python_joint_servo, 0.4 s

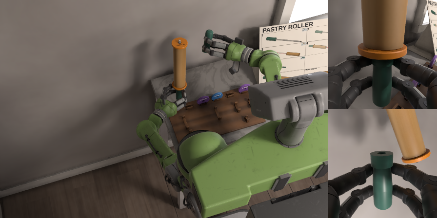R joints 1 1 21 102 71 -68 -82, 642 -40 379, 74 66 -14, -52 69 51, 19, tips 18 -17 146, 18 18 146, -18 19 146, -18 -19 146. L joints 12 -11 50 30 111 -69 6, 614 87 133, 65 -74 -15, -74 -67 9, 22, tips 18 19 145, 18 -19 146, -18 -19 146, -18 19 146. Torso joints 820. Base. Camera -333 400 1710, 48 -12 -87, -30 -95 -3
right.servo_j([0.021, 0.014, 0.371, 1.773, 1.240, -1.185, -1.438])
right.gripper.move(0.019)
right.move_thumb(0.018, -0.017, 0.146)
right.move_index(0.018, 0.018, 0.146)
right.move_middle(-0.018, 0.019, 0.146)
right.move_ring(-0.018, -0.019, 0.146)
left.servo_j([0.203, -0.191, 0.877, 0.529, 1.937, -1.212, 0.098])
left.gripper.move(0.022)
left.move_thumb(0.018, 0.019, 0.145)
left.move_index(0.018, -0.019, 0.146)
left.move_middle(-0.018, -0.019, 0.146)
left.move_ring(-0.018, 0.019, 0.146)
torso.move(0.820)
base.move(0.000, 0.000, 0.000)

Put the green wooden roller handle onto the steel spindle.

right.servo_j([-0.002, 0.347, 0.314, 1.514, 1.541, -1.323, -1.802])
right.gripper.move(0.004)
right.move_thumb(0.018, 0.013, 0.129)
right.move_index(0.018, -0.025, 0.118)
right.move_middle(-0.018, -0.025, 0.119)
right.move_ring(-0.018, 0.025, 0.119)
left.servo_j([0.204, -0.196, 0.879, 0.533, 1.941, -1.216, 0.096])
left.gripper.move(0.007)
left.move_thumb(0.018, -0.010, 0.130)
left.move_index(0.018, 0.024, 0.119)
left.move_middle(-0.018, 0.022, 0.122)
left.move_ring(-0.018, -0.023, 0.119)
